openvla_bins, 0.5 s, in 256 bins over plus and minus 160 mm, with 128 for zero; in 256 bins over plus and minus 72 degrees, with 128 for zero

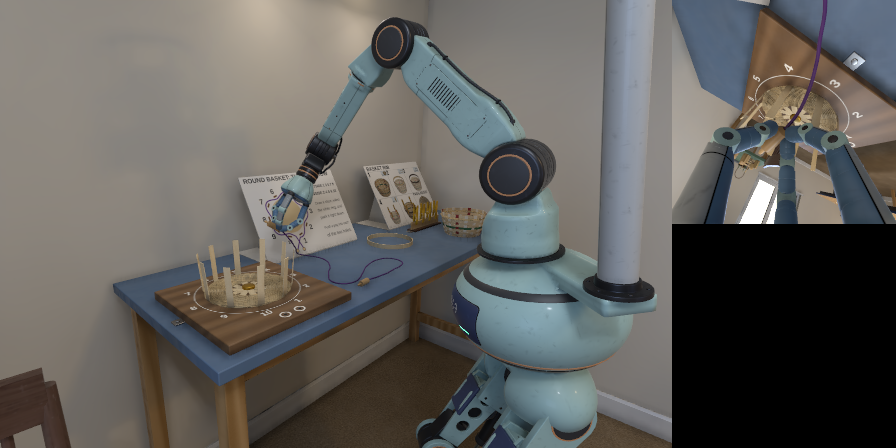R -157 6 1031, -46 88 -13, 69 26 -67, 7, tips 0 -16 146, 6 6 143, -5 8 143. Base. Camera 1198, 0 -97 -23

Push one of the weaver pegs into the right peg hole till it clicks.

91 141 97 128 124 127 34 128 128 128 128 128 128 128 128 128 128 128 128
